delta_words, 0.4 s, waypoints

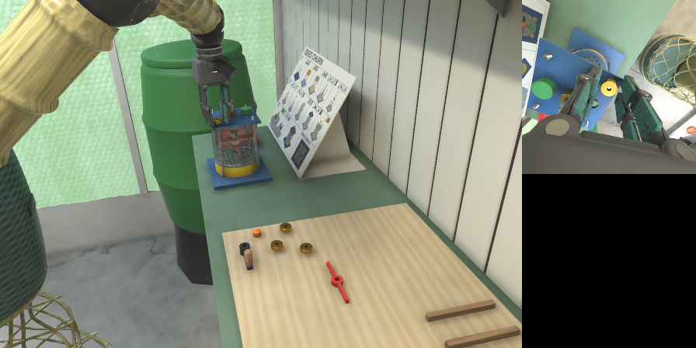R -135 361 1002, 0 100 0, -91 0 -41, 32. Base. Camera 555, -3 47 88, 100 6 0

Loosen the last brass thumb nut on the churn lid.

R right 1 cw 2 close 15 B500500500
